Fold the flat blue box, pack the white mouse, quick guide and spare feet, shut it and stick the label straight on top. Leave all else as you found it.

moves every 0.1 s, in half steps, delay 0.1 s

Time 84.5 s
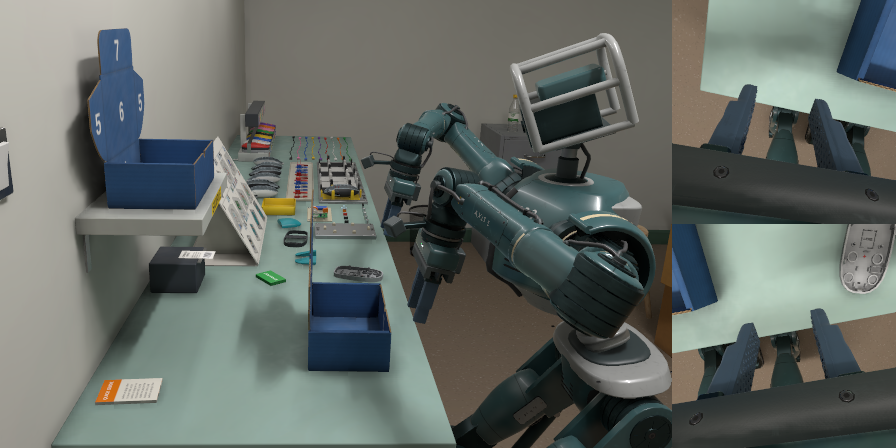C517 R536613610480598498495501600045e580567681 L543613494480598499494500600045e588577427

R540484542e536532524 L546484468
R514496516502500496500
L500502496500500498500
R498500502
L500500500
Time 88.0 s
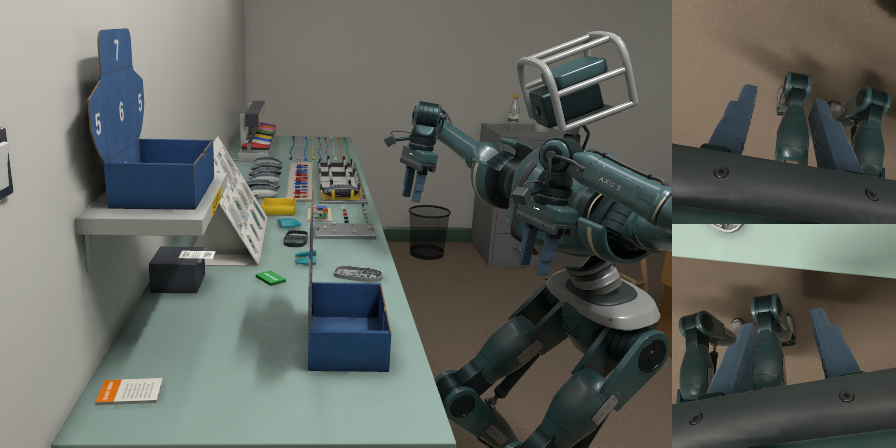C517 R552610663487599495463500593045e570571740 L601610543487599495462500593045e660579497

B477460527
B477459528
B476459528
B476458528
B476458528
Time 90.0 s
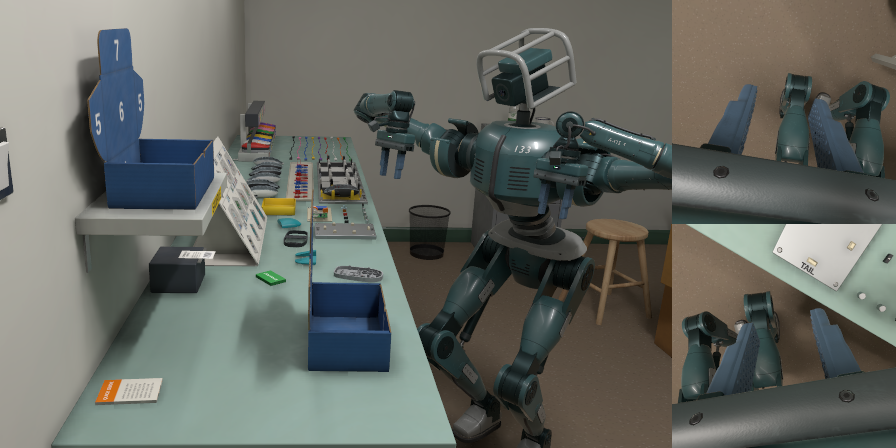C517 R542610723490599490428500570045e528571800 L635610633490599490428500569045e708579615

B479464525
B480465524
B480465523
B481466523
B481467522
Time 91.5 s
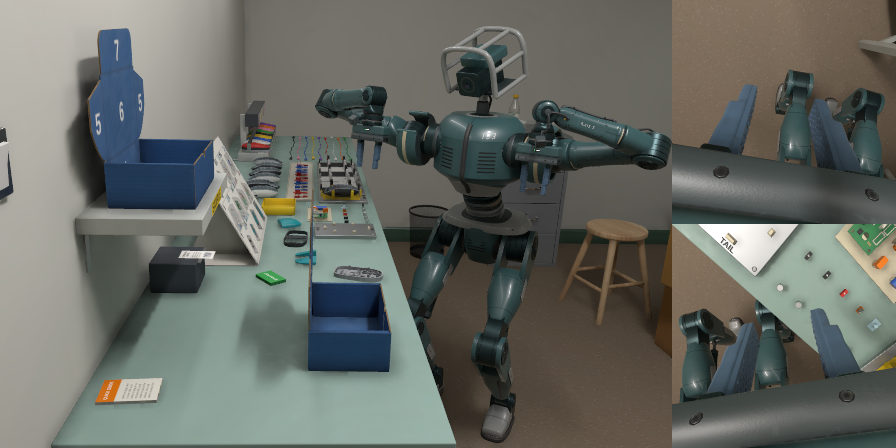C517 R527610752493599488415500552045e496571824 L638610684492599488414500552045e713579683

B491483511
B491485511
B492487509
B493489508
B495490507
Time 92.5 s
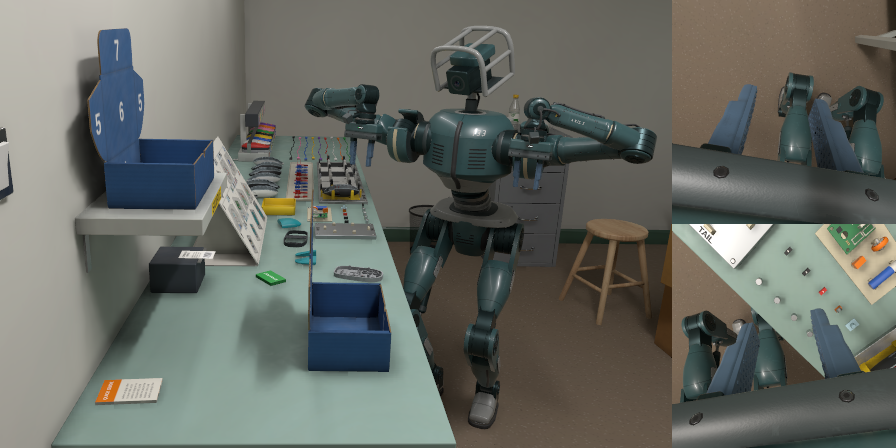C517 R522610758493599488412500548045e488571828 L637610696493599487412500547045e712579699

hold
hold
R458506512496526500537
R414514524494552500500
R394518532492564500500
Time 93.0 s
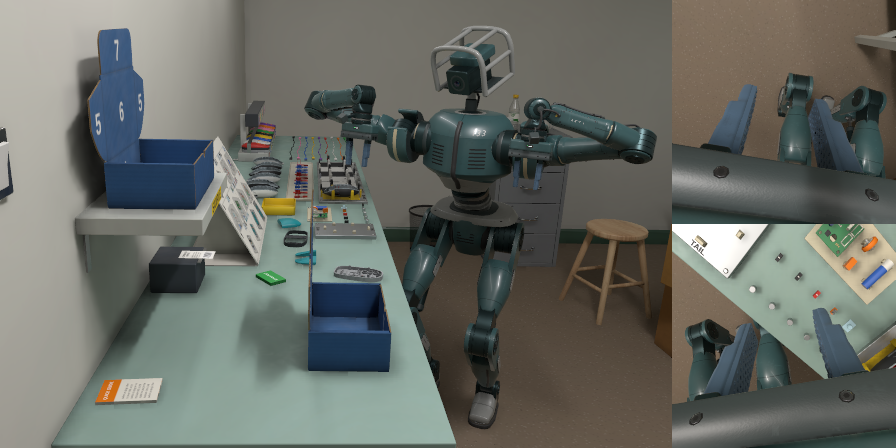C517 R513612760491599487422502563057e487579833 L637610696493599487412500547045e712579699

R394516530492564502500
R394514530492564502500
R394514532492564502500
R394516532492564502500
R394516532492564502500
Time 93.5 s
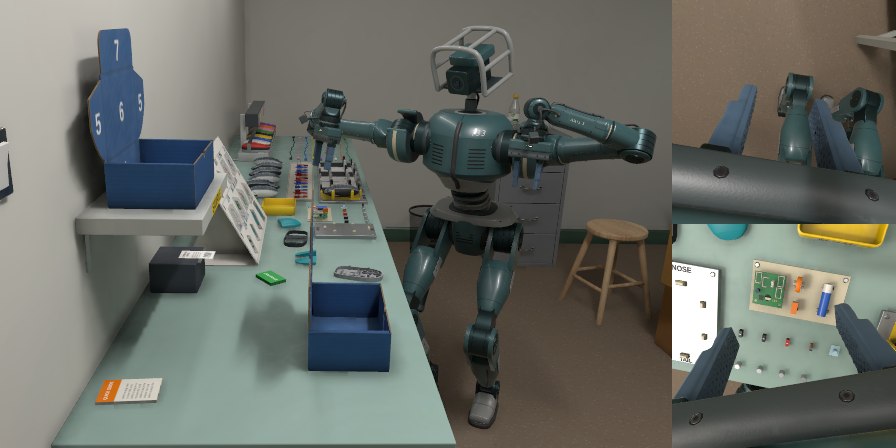C517 R485616768483598487469507595082e489595843 L636610696493599487412500547045e712579699

R392516534492564502500
R392516534492564502500
R392514532492564502500
R394514532492566502500
R394516534492566502500
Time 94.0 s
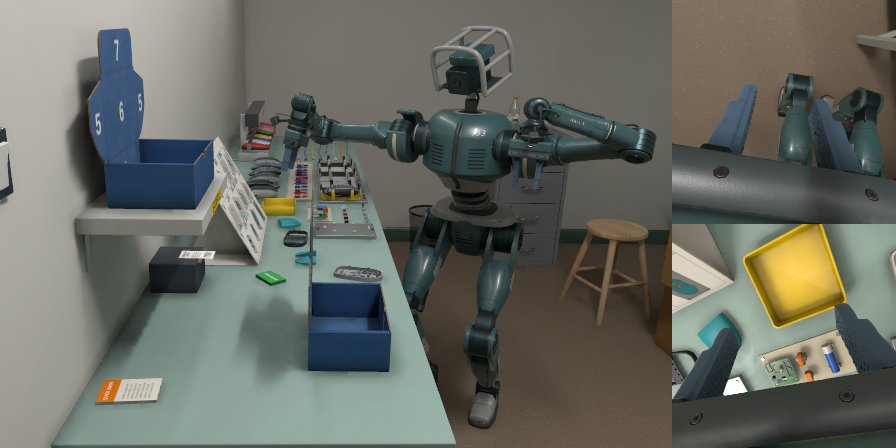C517 R458620777477597492527514595082e491600847 L636610696493599487412500547045e712579699

R394516534492564502500
R394516532492564502500
R394516532492564504500
R394516534494564504500
R394516534492564502500
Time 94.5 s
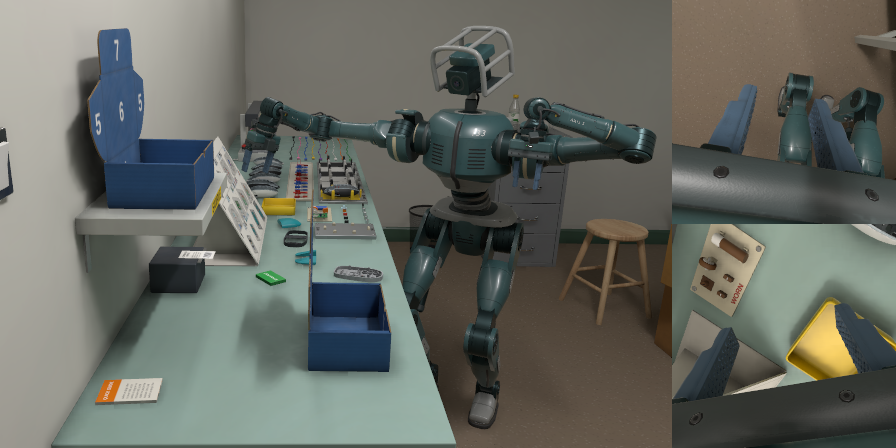C517 R430625786474596500575520563082e489595843 L636610696493599487412500547045e712579699

R392514534492564502500
R396514534492562502500e480456442
R408512530494556502500e480456432
R420510526496548504500e480464424
R432510520496540504500
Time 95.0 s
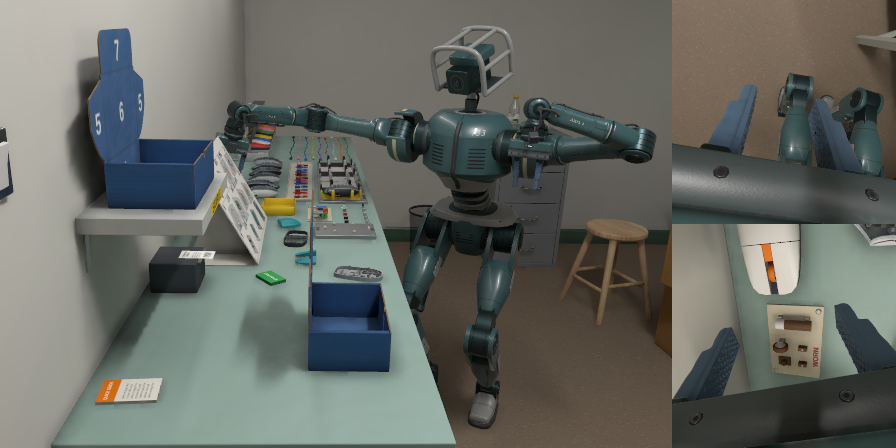C517 R405629794476597508596523515082e484585827 L636610696493599487412500547045e712579699

R458504510496524502500
R484500502498508502500
hold
hold
R498526536500496500500
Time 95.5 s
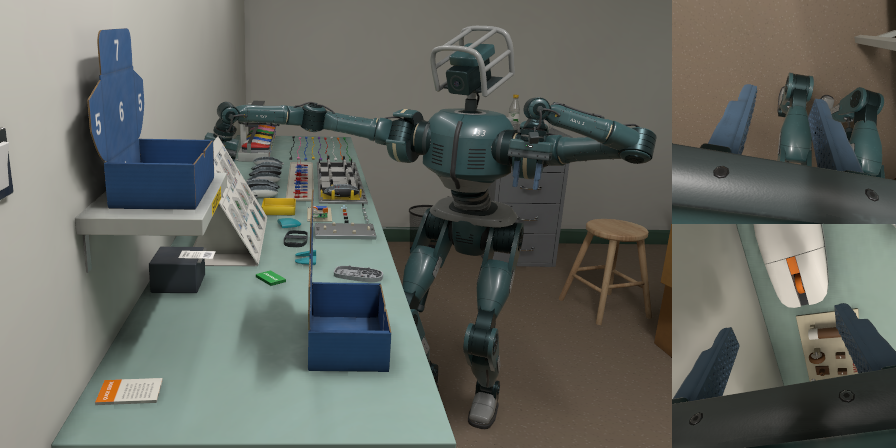C517 R400629796476597509597524504082e483583820 L636610696493599487412500547045e712579699

R498556570502492500500
R498572574500492502500
R498570554500494502500
R498568530
R500564510
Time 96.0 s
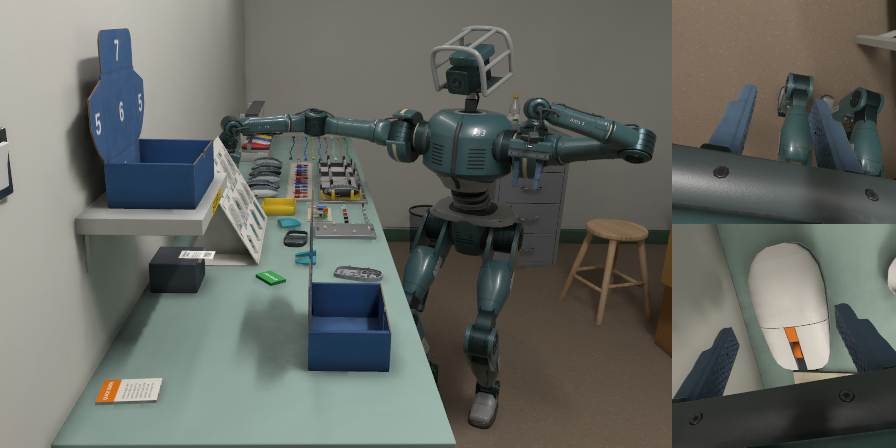C517 R399646810474596508596525509082e485591831 L636610696493599487412500547045e712579699

R500542502
hold
hold
R500500498500500500496
hold
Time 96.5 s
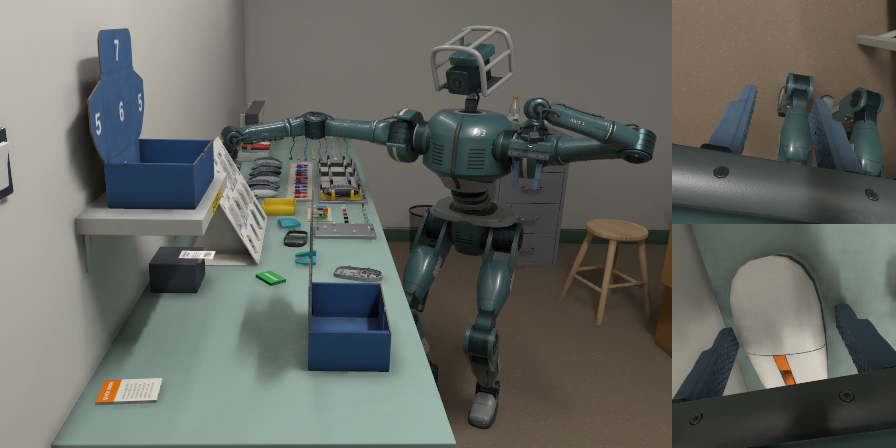C517 R399651811474596508596525509078e484592831 L636610696493599487412500547045e712579699

R500498498500500500496
R500498500
R500498500500500500496
hold
R500500500500500500496
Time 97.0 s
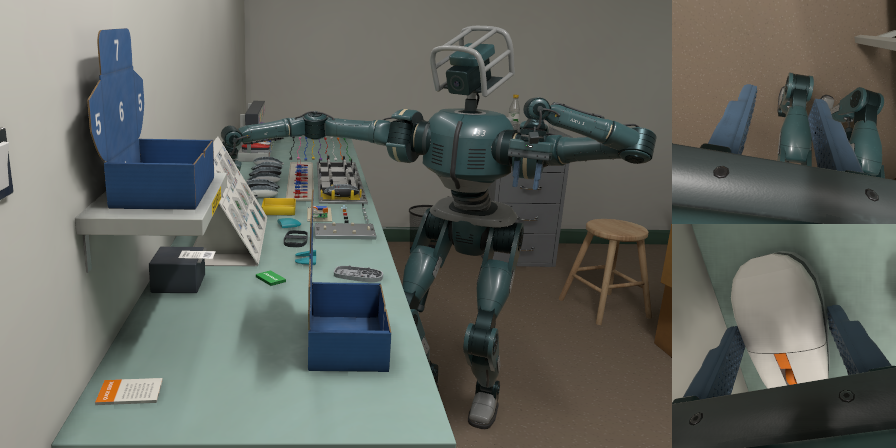C517 R399651810474596508596525509069e484592831 L636610696493599487412500547045e712579699

hold
hold
hold
R500502500500500500496
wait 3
R504472500
R512440500
R528418500
R542410500500500500500
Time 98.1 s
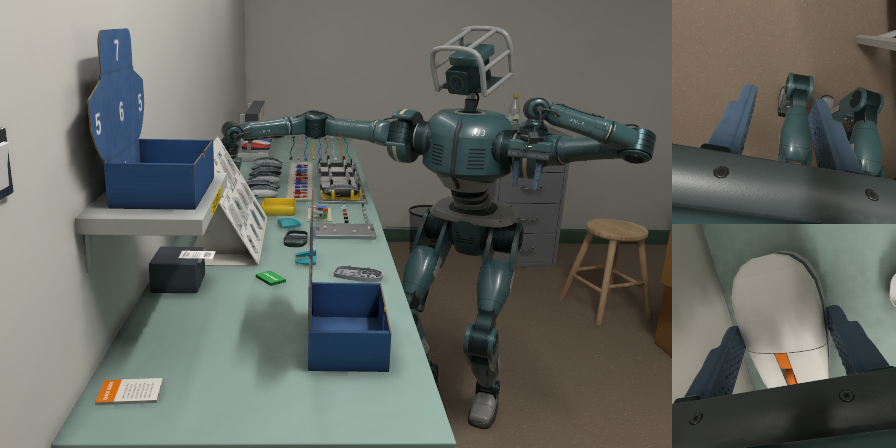C517 R401643810474596508596525509069e486591835 L636610696493599487412500547045e712579699

R550406502
R552410502
R534444502
hold
hold
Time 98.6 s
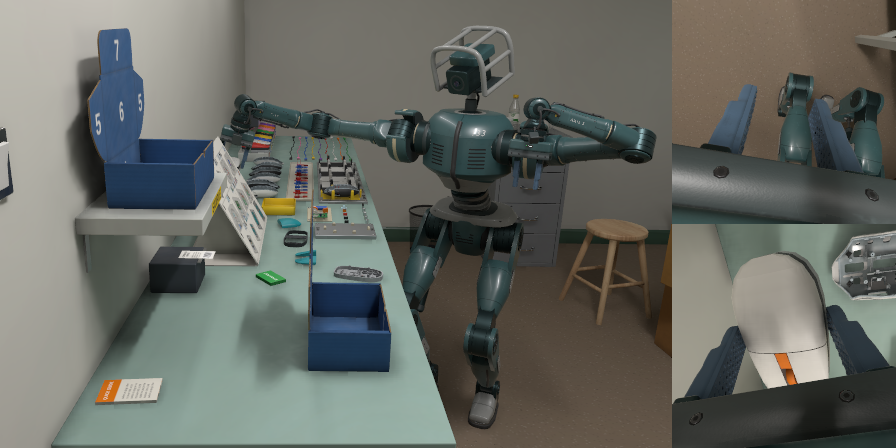C517 R412624811475596508596525509069e489594842 L637610696493599487412500547045e712579699

hold
hold
hold
B501502499
B501504497
B502505496
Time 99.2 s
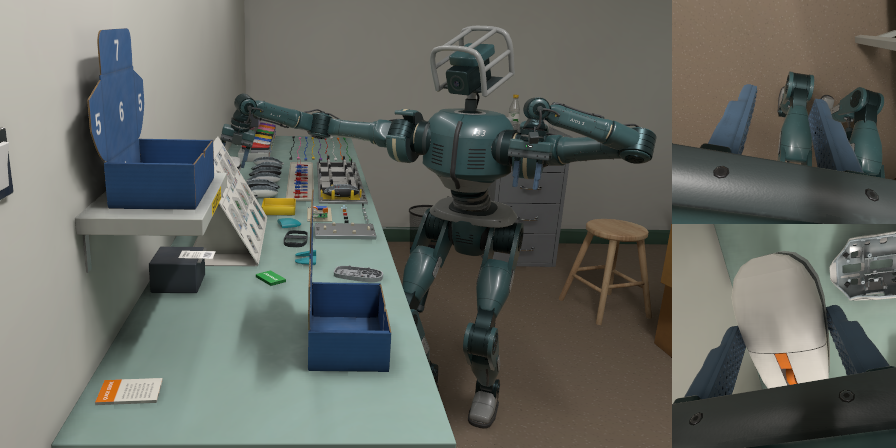C517 R412624811475596508597524509069e489594842 L636610696493599487412500547045e712579698

B502506495
B503508494
B504509493
B504510492
B504512491
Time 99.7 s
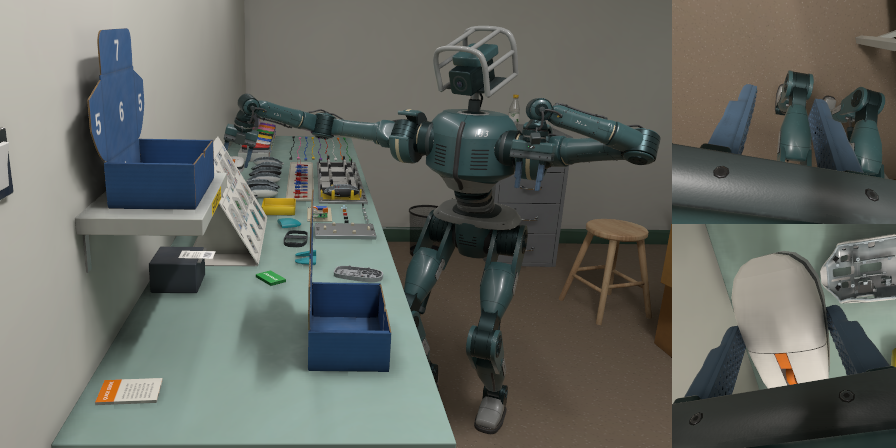C517 R415624812475596509597524507069e493594841 L637610692493599488413500549045e713579692

B505513490
B506515489
B506516488
B506517487
B507518486
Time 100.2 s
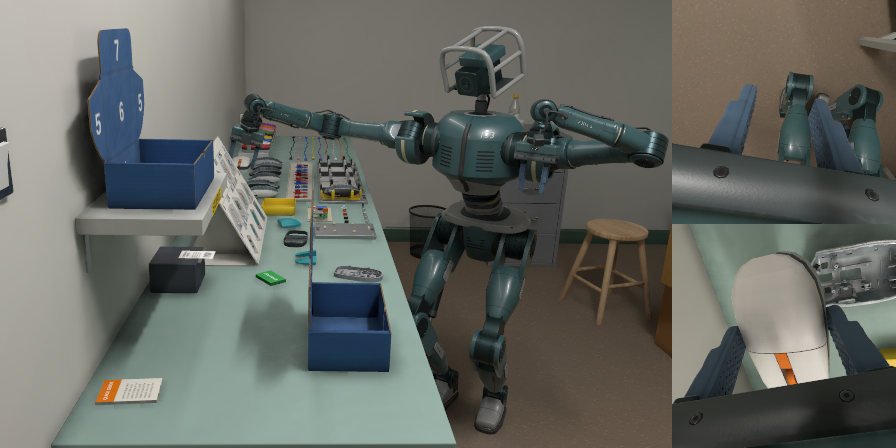C517 R422624814476596510597524503069e501594840 L638610685492599488415500553045e714579682

B508520485
B508521485
B509522484
B509523482
B510525481
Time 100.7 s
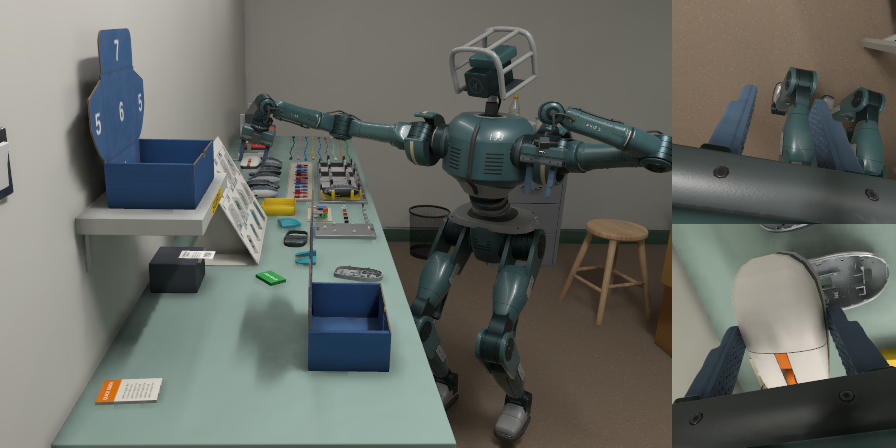C517 R431624816476596511597524498069e512594837 L640610675492599488418500558045e715579667

B510526481
B510527480
B511527479
B511528478
B512530477
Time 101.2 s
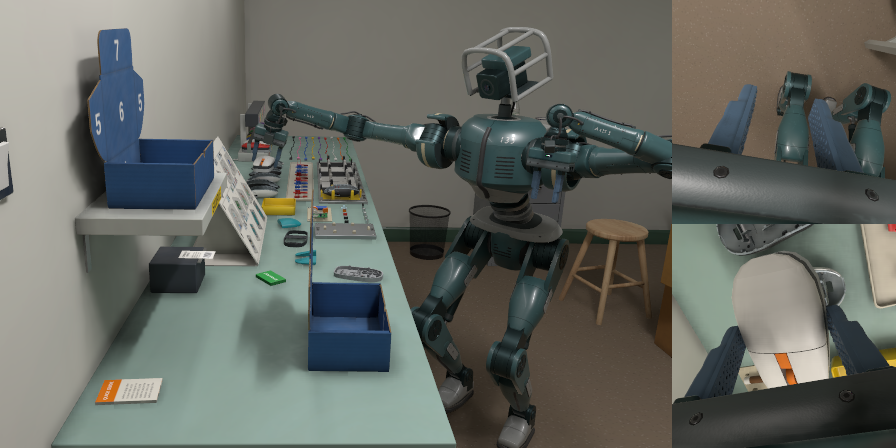C517 R443624818477596513597524490069e525594833 L640610662491599489423500563045e715579648

B512531476
B513532476
B513533476
B513534475
B513534474
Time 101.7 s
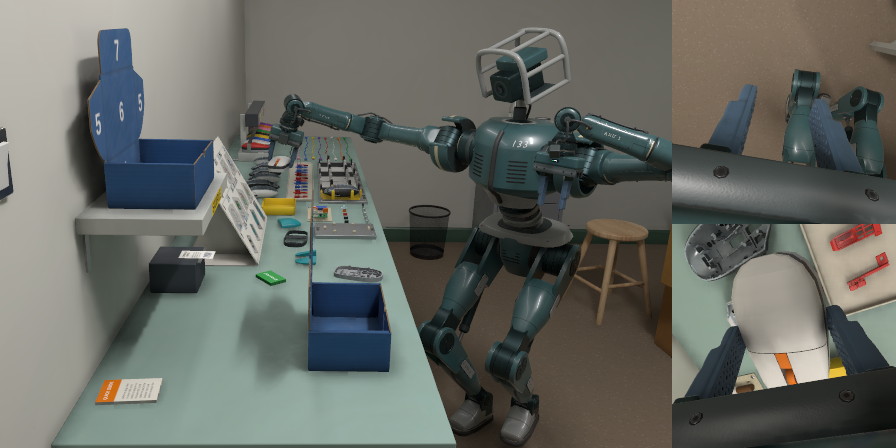C517 R457624819478596515595524482069e541594826 L640610646490599490429500570045e713579625

B514535473
B515536473
B515537472
B515537471
B515537471
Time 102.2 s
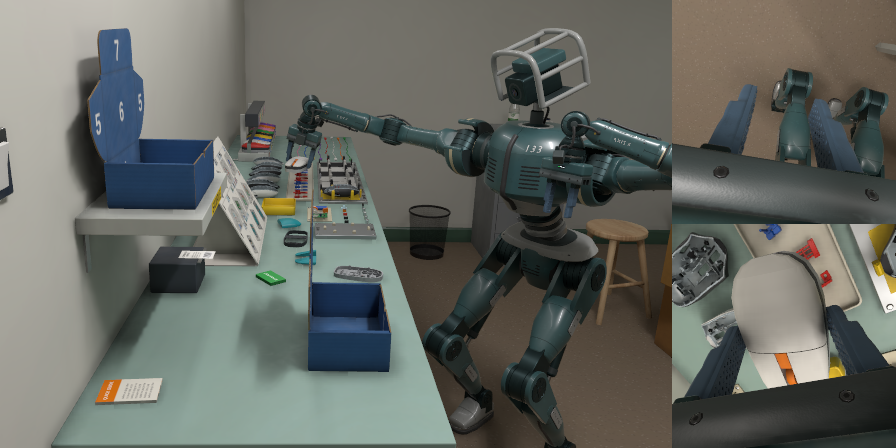C517 R473624819480596517593524472069e558594817 L638610628489599491436500577045e708579599

B515538471
B516539470
B516540470
B516540470
B516540470
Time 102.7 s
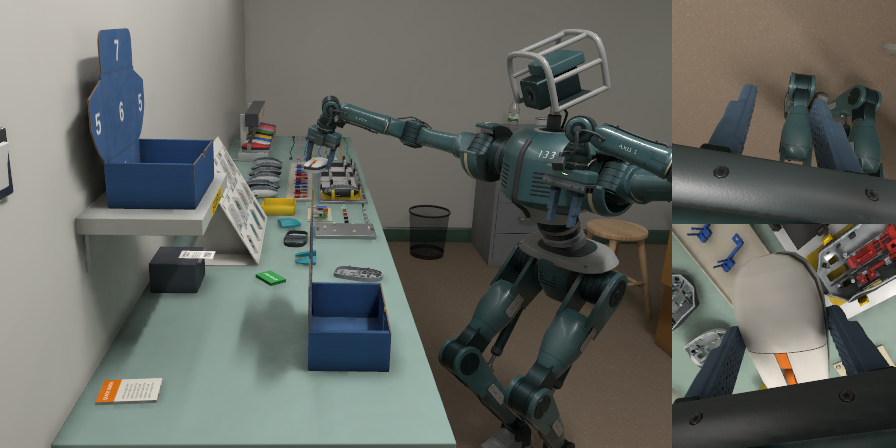C517 R491624817482596519589524462069e575594806 L633610609488599492445500584045e700579572

B516540469
B517541468
B517542468
B517541469
B516541469
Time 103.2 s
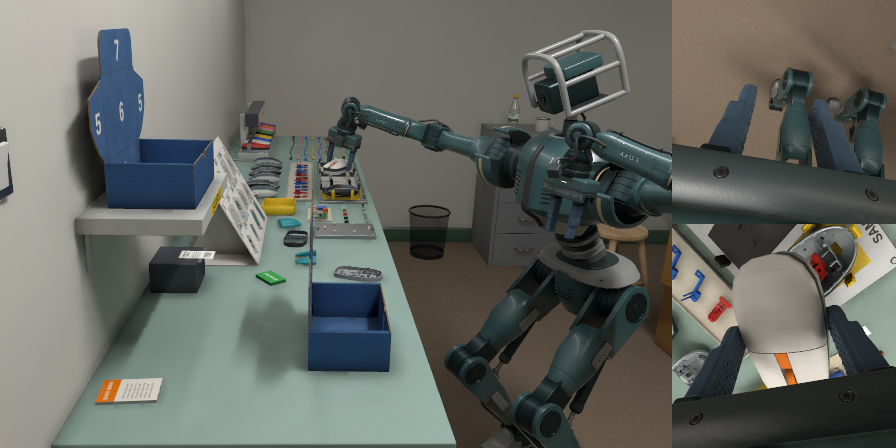C517 R509624813484596521584524452069e591594792 L626610589487599494455500589045e688579545

B516541468
B517542468
B517542468
B517542469
B517542468
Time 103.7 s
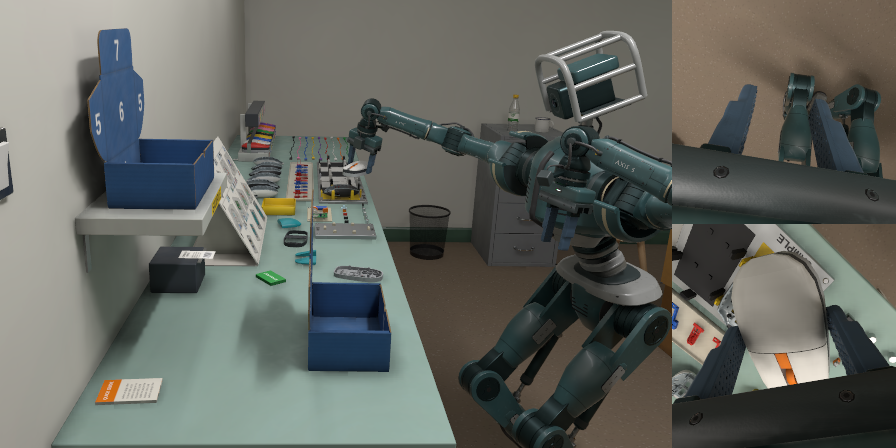C517 R527624806487596523578524442069e606594776 L617610570487599495466500594045e673579520

B517542468
B517541469
B516541469
B516541469
B516540469
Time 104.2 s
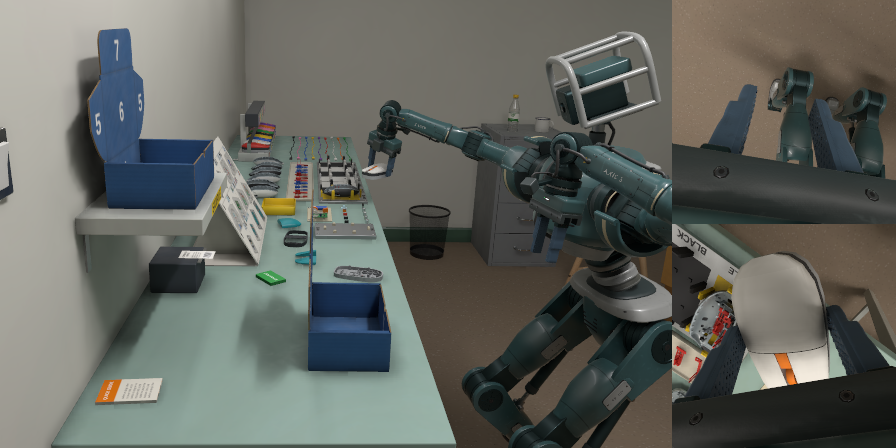C517 R544624798490596524571524434069e619594758 L606610553486599497477500597045e656579496

B517540469
B516540470
B516540470
B515539470
B515538471
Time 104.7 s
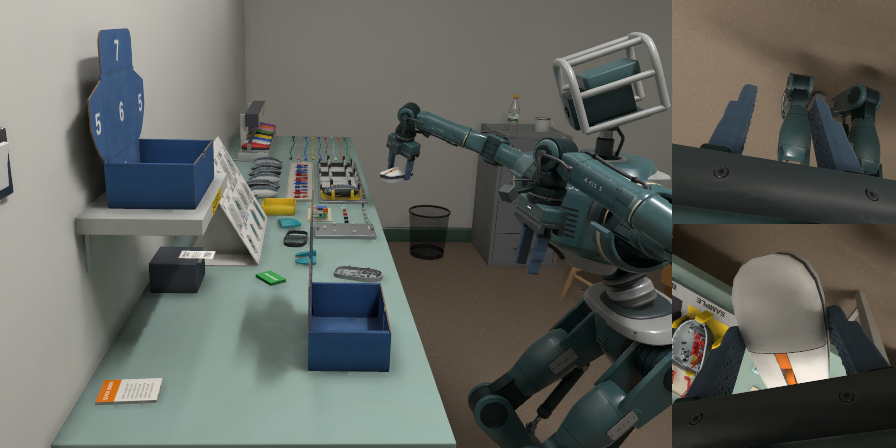C517 R559624787492596525563524426069e629594740 L593610537486599498489500599045e636579475

B515537472
B515537472
B515537472
B515536473
B514535473
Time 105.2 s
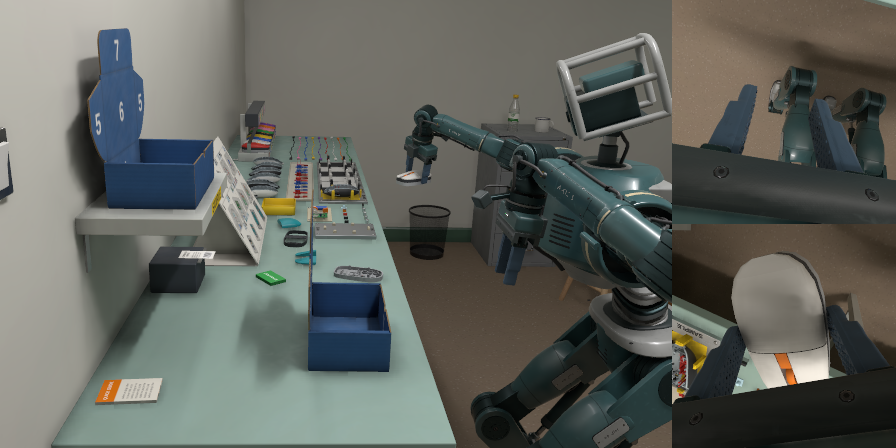C517 R572624776495596526555524420069e637594722 L579610524486599500499500600045e616579458

B513534474
B513533475
B513532475
B513532476
B512531477
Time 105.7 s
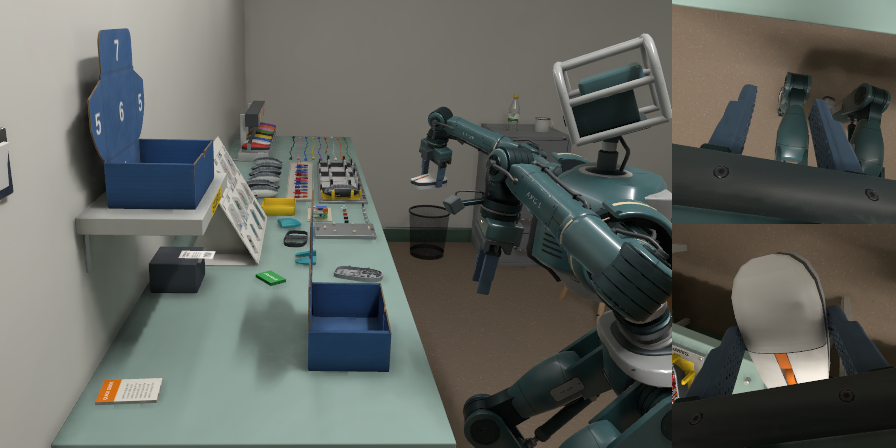C517 R583624766498596526547524415069e642594706 L566610514486599501509500600045e596579445

B512530478
B511528478
B511527479
B510526479
B510526480
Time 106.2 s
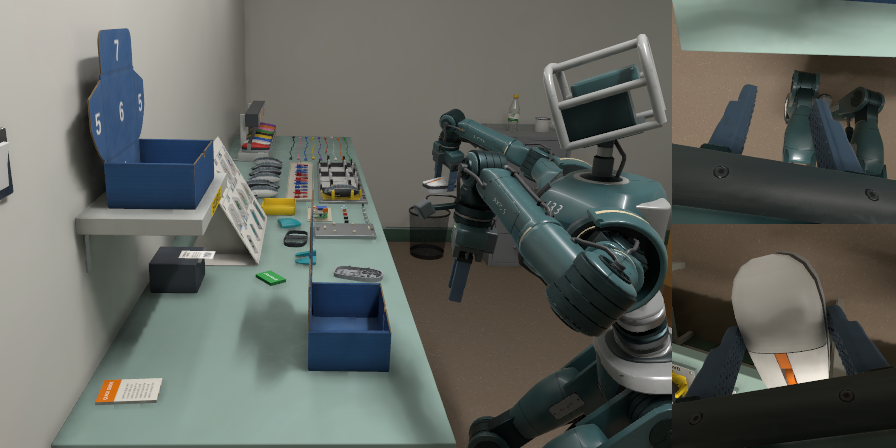C517 R591624756500596526540524411069e645594691 L554610506486599502517500599045e579579435

B509525482
B509523483
B509522483
B508521484
B507519486
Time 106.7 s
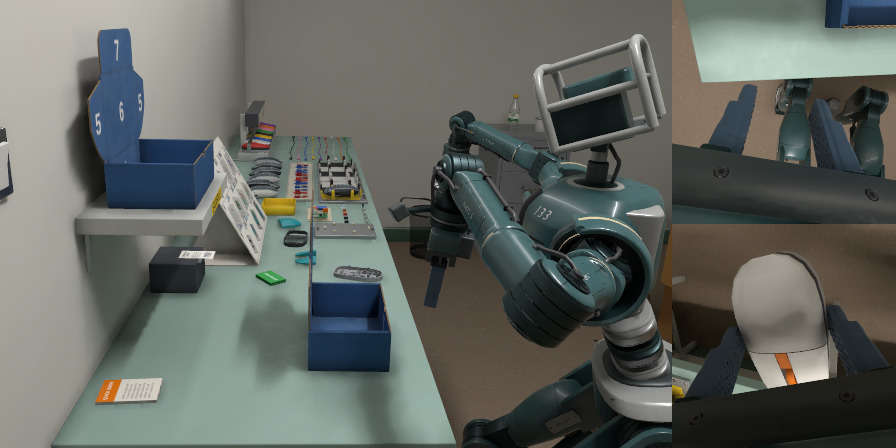C517 R597624747502596526534524409069e647594679 L543610500486599503523500597045e564579428

B507518486
B507517487
B506516488
B505514490
B505513490
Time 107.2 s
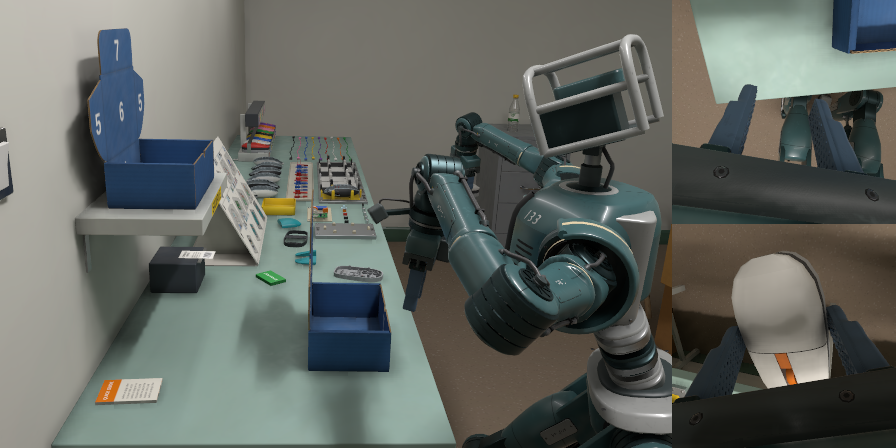C517 R602624740503596526529524407069e648594671 L535610497486599504528500596045e553579423

B505512491
B504510492
B503508494
B503507494
B502506495
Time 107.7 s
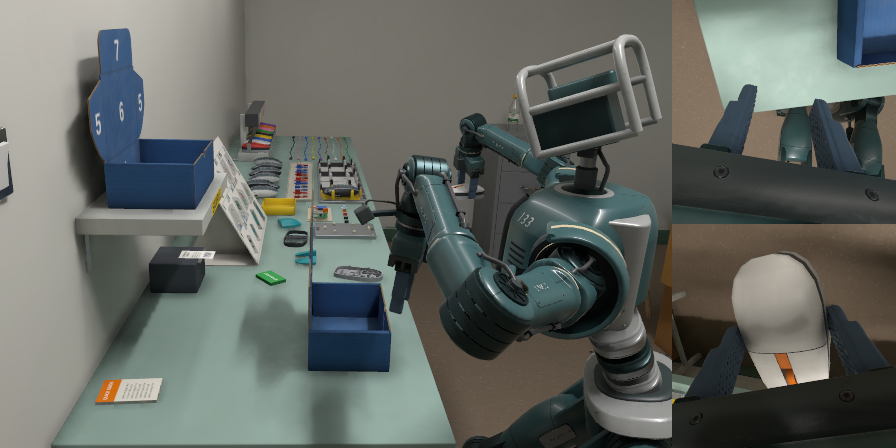C517 R604624736504596526526524407069e648594666 L531610495486599504531500595045e546579421

B502505497
B501503498
hold
hold
hold
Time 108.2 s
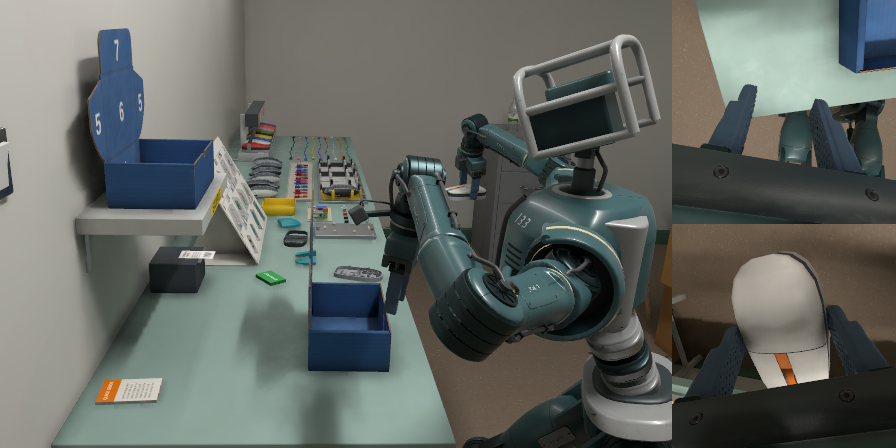C517 R605624735504596526526524406069e648594664 L529610494486599505532500595045e545579420

hold
R478498458500482500500 L454508484500494506540
R454498416500464500500 L410516468502490512500
R446498396500456500500 L392520460502488516500
R446498396498456500500 L390520460500488516500
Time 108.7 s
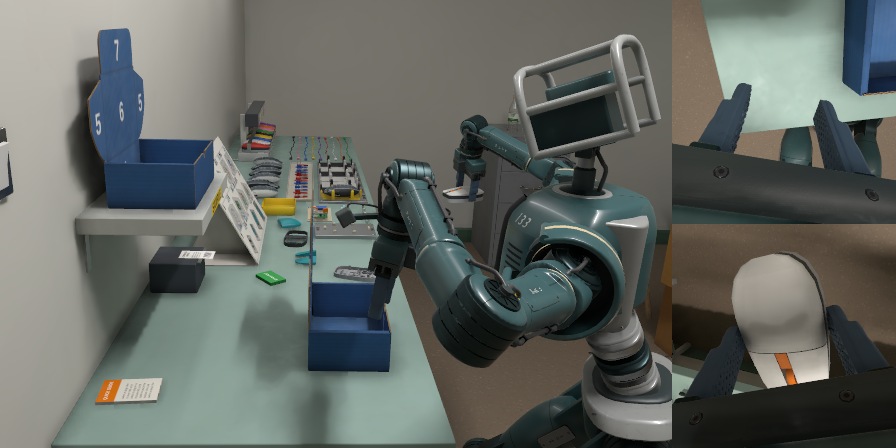C517 R599624724500596527541525412069e654598662 L517612490481598505527500596063e546583418

R446500398498456500500 L388520464500486518500
R444500398498456500500e510514494 L388522466502486518500
R446500396498456500500e502512498 L388524470502488518500
R446498396498456500500 L388528478500488518500
R446498396498456500500 L390534492500488516500e474496520
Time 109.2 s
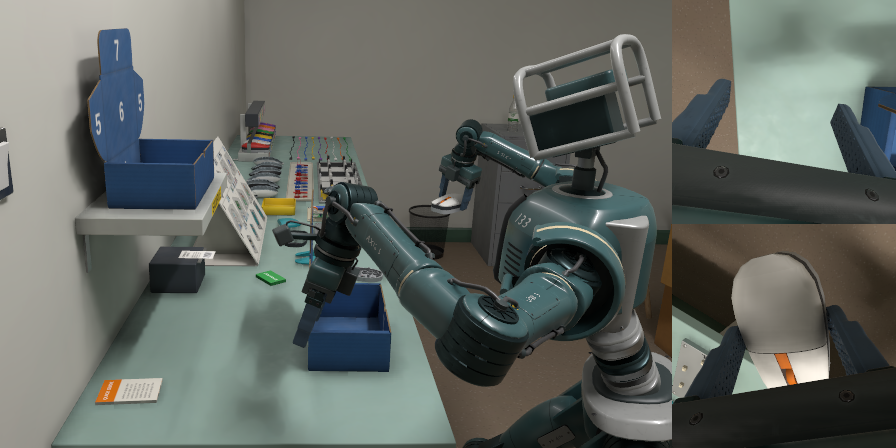C517 R585624697489596525572524435069e656601661 L488618481467594503515502599085e545586419

R446498396498456500500 L392540506502488516500
R446500396498456500500 L394542520502488518500
R446500396500456500500 L398544530500488518500
R446500394500456500500 L398542538500488518500
R446498396498456500500 L400542542502488518500
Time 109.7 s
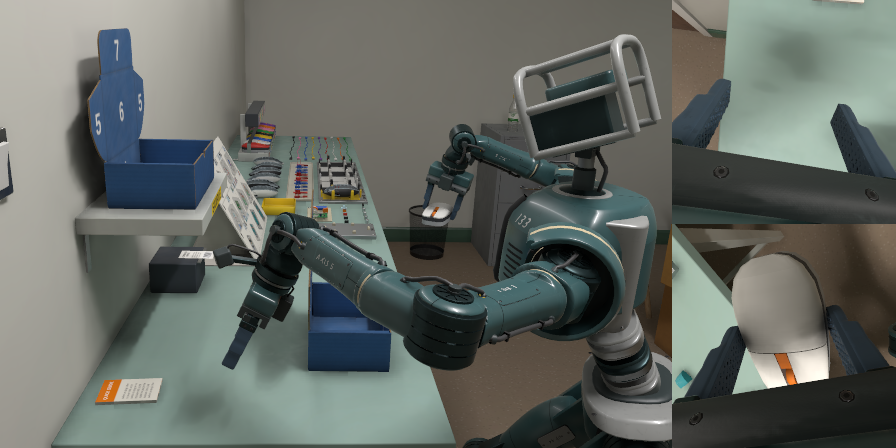C517 R571624669481596519592524469069e651596663 L460628485454589499504503600085e533586430

R446500396498456500500 L402544544502488518500e448506568
R446500396498456500500 L404542544502488518500e450506574
R448500396498456500500 L402540546502488518500
R448500396498456500500e436450506 L410538544502488516500
R448502396498456502500e430446500 L444526530502494512500
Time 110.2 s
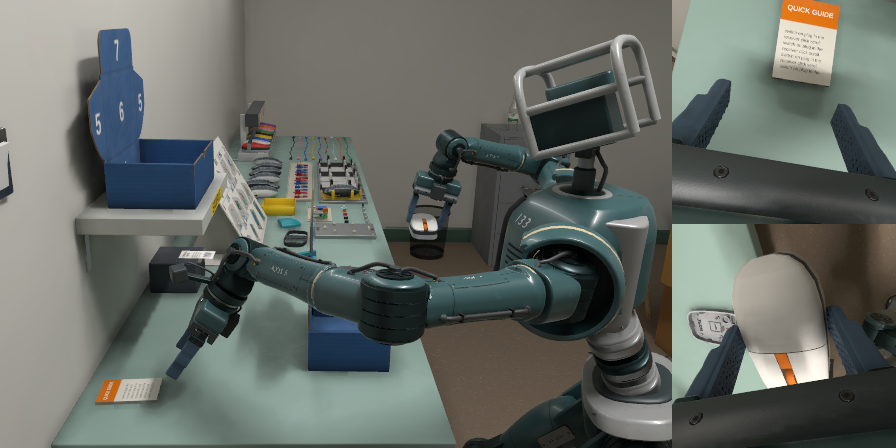C517 R557624642476597509597524507069e636585666 L434640496442581494492501600085e520590450

R448500396500456502500 L480508512
R450502396500454500500 L498498502500500502500
R448502396500456500500
R448502396498456500500
R450500396498456500500e406462470
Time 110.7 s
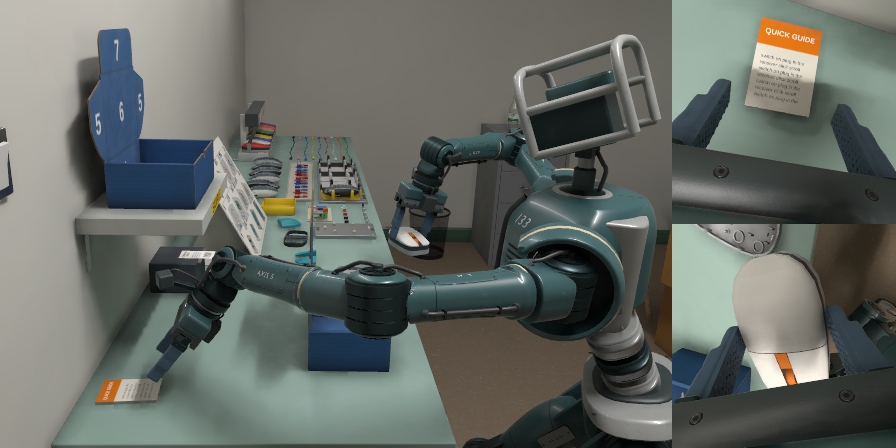C517 R543624614474597499587524544069e613573663 L429642499439579493490500599085e519591452

R452500396498456500500e406464462
R452502394500456500500e404472456
R452502394500456502500e406482450
R454502394498456502500e410490446
R456500396498456500500e414492440 L500500500
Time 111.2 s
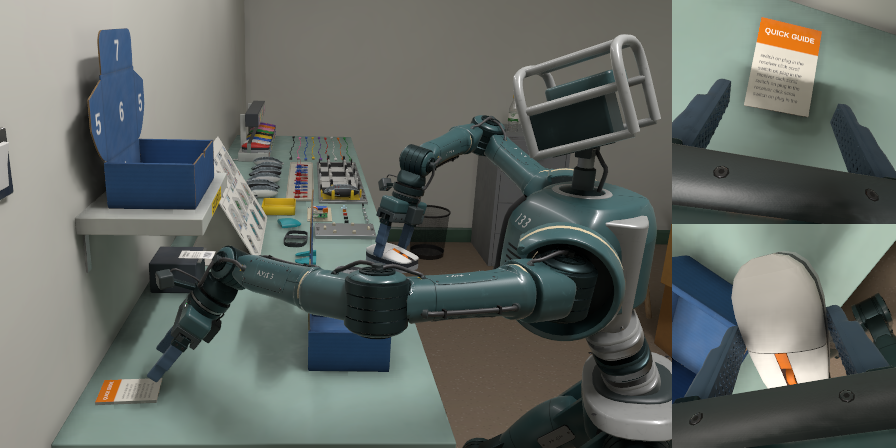C517 R531625586477597489562524575069e588567650 L429642499439579493490500599085e519591452

R456500396500456500500e416496434
R456500394500456500500e420502430
R458500394500458502500e426508426
R458500396500458502500e432512422
R458500396500456500500e436516416
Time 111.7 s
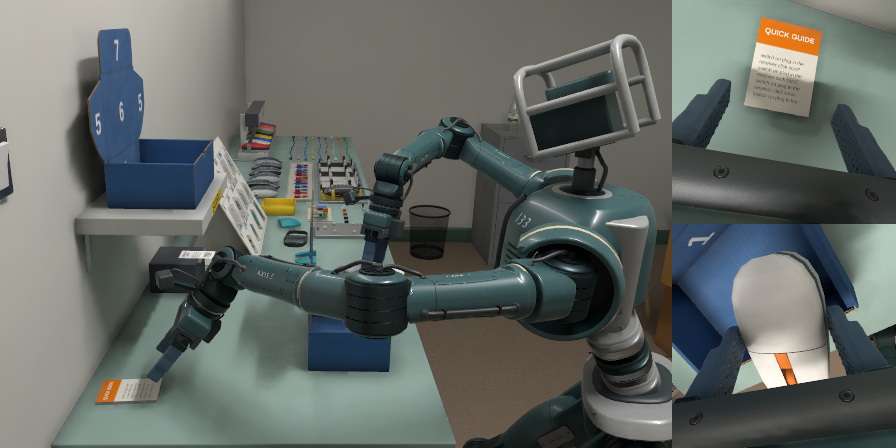C517 R520625557483597481528524593069e567568630 L429642499439579493490500599085e519591452

R458500396498456500500e442518412
R460502402498460500500
R476500440500476502500
R492498478500492502500
hold
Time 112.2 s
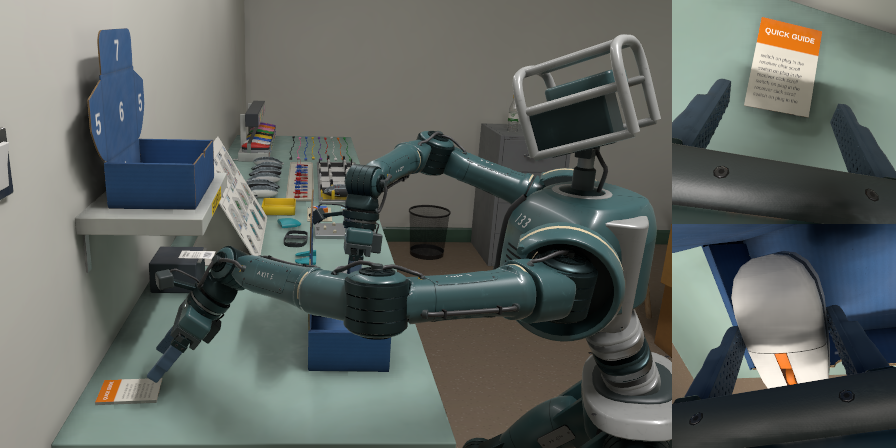C517 R512626535490597476497524597069e557571613 L429642499439579494490500599085e519591452

hold
hold
R500500502
hold
R498500504
hold
